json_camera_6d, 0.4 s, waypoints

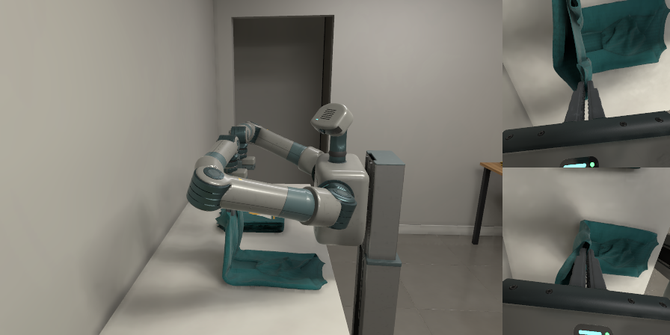R -48 118 1541, 1 97 24, 99 2 -14, 3. L -78 167 1363, 2 96 29, 99 3 -14, 7. Base. Camera 819, -1 -96 -27
{"right": {"position": [-0.048, 0.118, 1.541], "rotation": [0.140, -0.239, 0.961, 0.990, 0.023, -0.139], "gripper": 0.003}, "left": {"position": [-0.078, 0.167, 1.363], "rotation": [0.144, -0.292, 0.946, 0.989, 0.025, -0.143], "gripper": 0.007}, "base": [0.000, 0.000, 0.000]}

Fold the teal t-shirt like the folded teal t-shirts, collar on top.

{"right": {"position": [-0.065, 0.118, 1.543], "rotation": [0.140, -0.240, 0.961, 0.990, 0.025, -0.138], "gripper": 0.001}, "left": {"position": [-0.095, 0.166, 1.366], "rotation": [0.145, -0.291, 0.946, 0.989, 0.028, -0.143], "gripper": 0.008}, "base": [-0.014, 0.000, 0.000]}
